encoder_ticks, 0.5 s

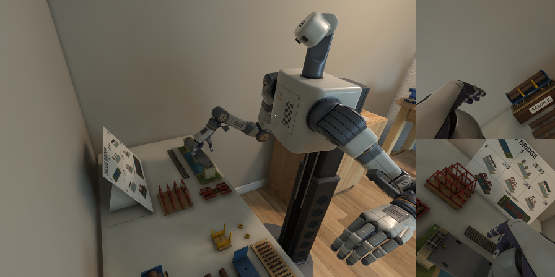R joints -7 19 1 132 22 -85 -1, 421 -232 120, 1 -1 -100, 96 27 1, 67, tips 15 -9 124, 15 102 125, 6 44 75, -10 40 66, -22 39 59. L joints -49 5 89 142 94 -56 -25, 209 499 328, 56 14 -82, -79 -21 -58, 96, tips 15 12 123, 21 -106 124, 4 -106 125, -13 -107 122, -28 -104 102. Torso joints 781. Base. Camera 568 729 778, -16 -85 -51, -98 18 1
1965,2261,2054,3548,2303,1082,2033,67,15,-9,124,15,102,125,6,44,75,-10,40,66,-22,39,59,1490,2107,3061,3667,3115,1407,1759,96,15,12,123,21,-106,124,4,-106,125,-13,-107,122,-28,-104,102,781,0,0,2048

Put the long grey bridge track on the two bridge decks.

1949,2273,2087,3527,2306,1241,1978,50,15,2,124,15,91,126,6,43,74,-10,40,67,-21,39,59,1490,2107,3061,3667,3116,1407,1759,96,15,12,123,21,-106,124,4,-106,125,-13,-107,122,-28,-104,102,781,0,0,2048
